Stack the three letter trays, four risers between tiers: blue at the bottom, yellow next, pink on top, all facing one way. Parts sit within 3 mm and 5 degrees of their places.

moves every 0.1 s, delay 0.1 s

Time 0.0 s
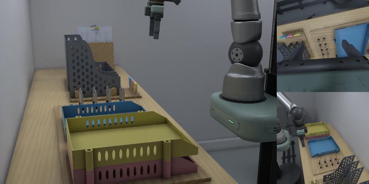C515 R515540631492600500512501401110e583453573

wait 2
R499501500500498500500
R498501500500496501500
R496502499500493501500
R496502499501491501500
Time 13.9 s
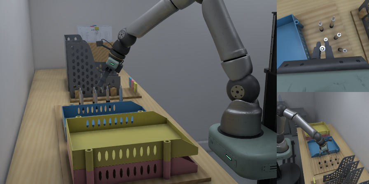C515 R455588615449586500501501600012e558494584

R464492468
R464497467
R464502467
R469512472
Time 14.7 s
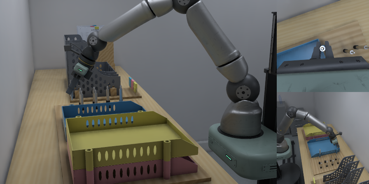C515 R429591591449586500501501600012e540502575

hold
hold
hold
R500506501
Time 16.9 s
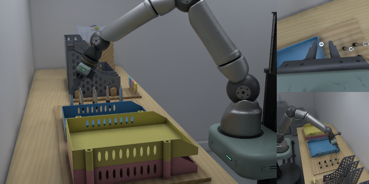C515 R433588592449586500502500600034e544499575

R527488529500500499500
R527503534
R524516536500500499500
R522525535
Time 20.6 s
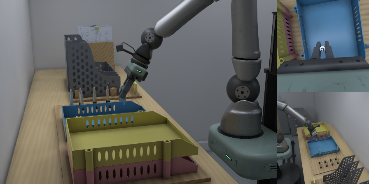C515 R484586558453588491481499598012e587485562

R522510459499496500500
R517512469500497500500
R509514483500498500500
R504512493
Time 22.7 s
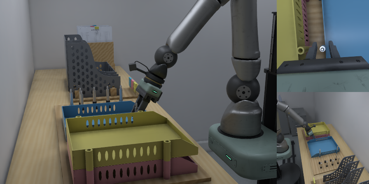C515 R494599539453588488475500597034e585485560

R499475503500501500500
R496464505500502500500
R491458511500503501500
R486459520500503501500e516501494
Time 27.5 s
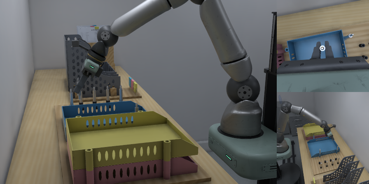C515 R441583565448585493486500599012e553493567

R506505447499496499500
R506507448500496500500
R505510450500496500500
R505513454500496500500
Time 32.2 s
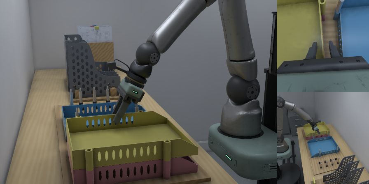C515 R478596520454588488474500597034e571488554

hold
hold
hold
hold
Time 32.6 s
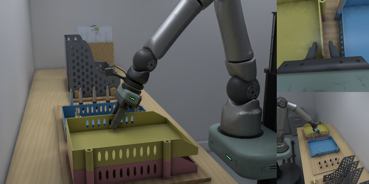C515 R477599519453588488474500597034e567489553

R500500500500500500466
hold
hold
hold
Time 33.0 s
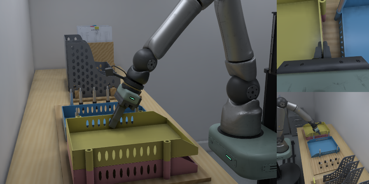C515 R477599519453588488474500597003e567489553

R500497500
R500491500
R500482500
R500474498
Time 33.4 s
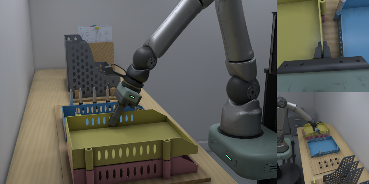C515 R477597519453588489474499597003e568488553

R500468499
R501465500
R501468500498500500500
R500477499
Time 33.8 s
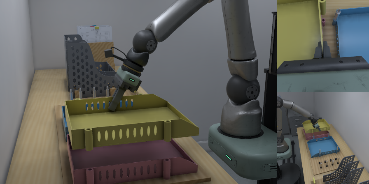C515 R477583519453588489474499597003e575487556

R500487499
hold
hold
hold
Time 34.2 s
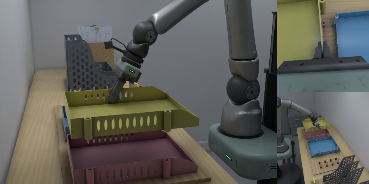C515 R477578519453588488474499597003e578486557

R500499500498500499500
R500499501
R498499508
R496498516
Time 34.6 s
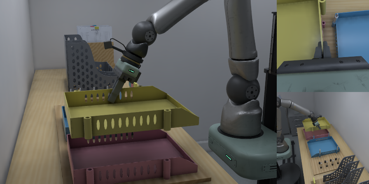C515 R476578520454588488474500597003e578486557

R493496528
R491495538
R489495544
R488495546
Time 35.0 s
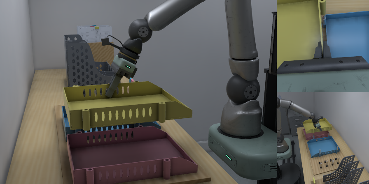C515 R473577533454588487474500596003e579486559

R488496547
R489496548499501500500
R488495547
R488495547
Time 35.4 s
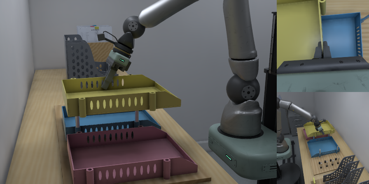C515 R467575554454588487474500597003e577486562

R488497547
R489498547
R488500547499502500500
R489504546
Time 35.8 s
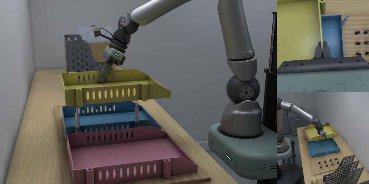C515 R462574575454588487474500597003e572487565

R490509543
R491513537
R493512526
R496509515
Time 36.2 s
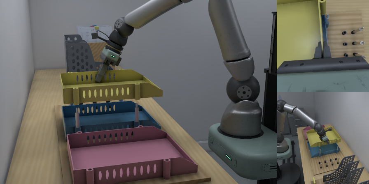C515 R457579593454588488475500597003e563490570

R499505506
R500501501498500499500
hold
hold
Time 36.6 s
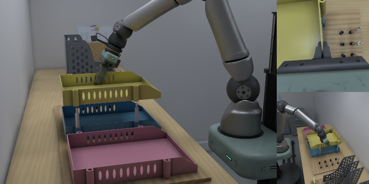C515 R457581595454588488475501597003e560491572

R501503499499499500500
R501507499
R501509499
R501508500
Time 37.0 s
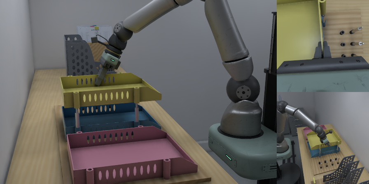C515 R457583595454588488475500597003e559491572

R501508500
R500507500
hold
R501500500
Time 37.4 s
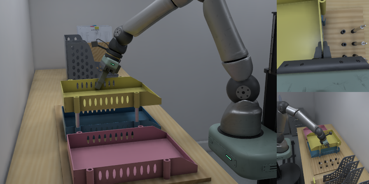C515 R457587595453588487475500597003e558492573

hold
hold
hold
hold
R500501499500500500531
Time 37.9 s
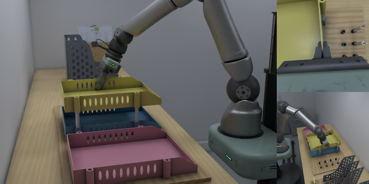C515 R457587595454588487475500597003e558492573

hold
hold
hold
R501496501
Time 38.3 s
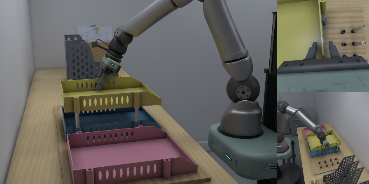C515 R457587595453588488475500597034e558492573

R503488501
R507476504500502500500
R511466509500504500500
R515465518500505500500
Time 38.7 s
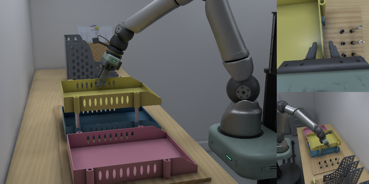C515 R458582596453588488476500597034e561491572

R518472529500505499500
R519486537500504499500
R518501543500504500500
R516514544500505500500
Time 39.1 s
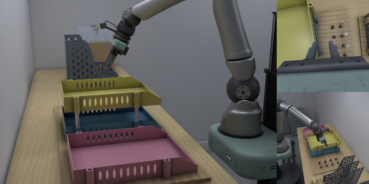C515 R466570608453588491483500598034e568488572

R514522543500506500500
R513528541500505500500
R512534537500505500500
R510539531500505500500
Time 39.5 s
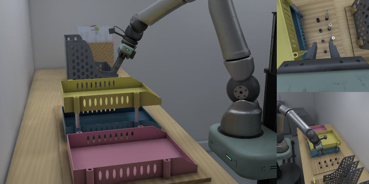C515 R472578627452588495490501600034e564490578

R507543524501505500500
R505542517501505500500
R503538509500504499500e488510517
R502530504500503500500
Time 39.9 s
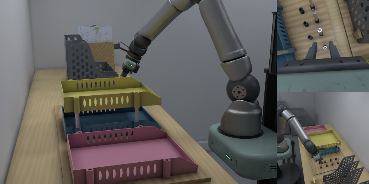C515 R475597638452588499498500600034e557495586

R500522501
R500513500
hold
hold
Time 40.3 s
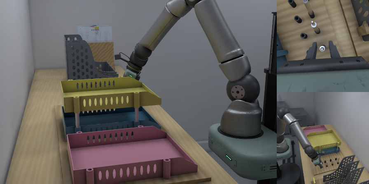C515 R476607639452588500500500600034e554497591

hold
hold
R500500500500500500466
hold
hold
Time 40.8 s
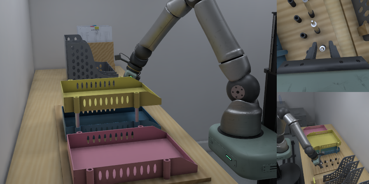C515 R476607639452588500500500600032e554497591

hold
R500495499
R500487499
R500478499
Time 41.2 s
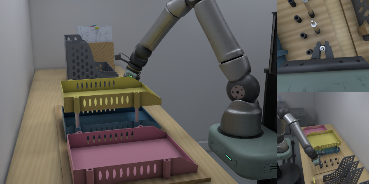C515 R476606639452588500500500600012e554497590

R500470499500499499500
R501462496500498499500
R502454491500497500500
R503451484500497501500
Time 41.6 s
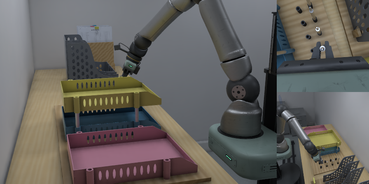C515 R476594638453588499499500600012e559494585

R504454476500497500500
R505461468500497500500
R507467461500497500500
R508474455500496500500
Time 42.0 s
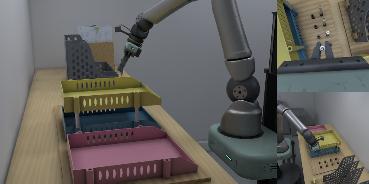C515 R478574628452588497494500600012e571488576

R508480452499496500500
R509486450499497499500
R509491448500497499500
R509495448500497500500
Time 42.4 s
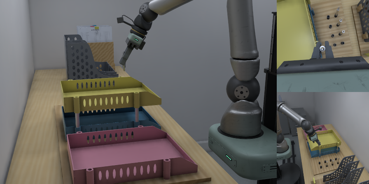C515 R481565610452588495490500599012e585485568

R509496448499497500500
R510496448499496500500
R510497448500496500500
R509497448500497500500
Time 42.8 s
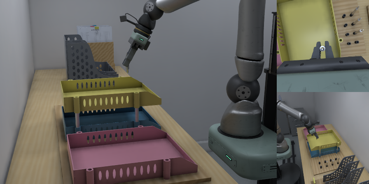C515 R485562587453588493485500599012e596485563

R509498448500497500500
R510499448500496500500
R509500447499496500500
R509504450499497500500
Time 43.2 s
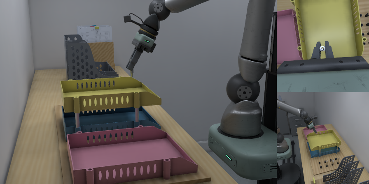C515 R491561561453588491480500598012e605486560

R508508453500497500500
R507511464
R504514479500498500500
R501511492
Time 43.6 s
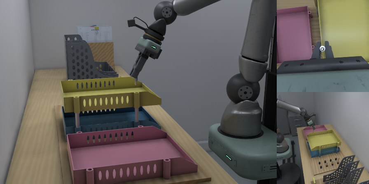C515 R494565541454588489476500597012e607486559

R500506498
hold
R500500500
hold
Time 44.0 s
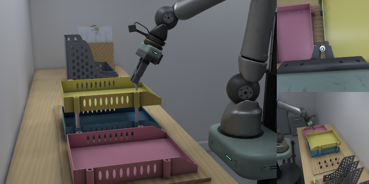C515 R495568539454588488475500597012e606486559

R500503500
R500509500
R500513500
R500513501
R500510501
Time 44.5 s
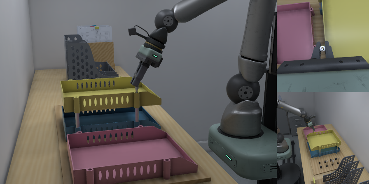C515 R495571539454588488475500597012e605486559

R500504500
hold
hold
R500501500500500500522
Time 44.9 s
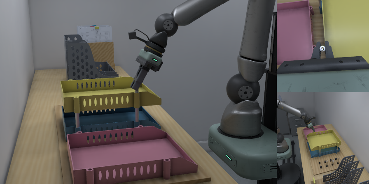C515 R495573539454588488475500597012e604486559

hold
hold
hold
R500495500
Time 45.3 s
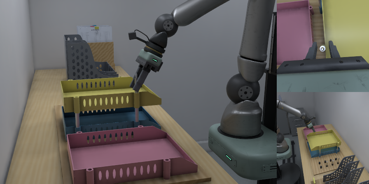C515 R495574539454588488475500597034e604486559

R500486500
R498474501500501500500
R495462502500502500500
R492458507500503500500
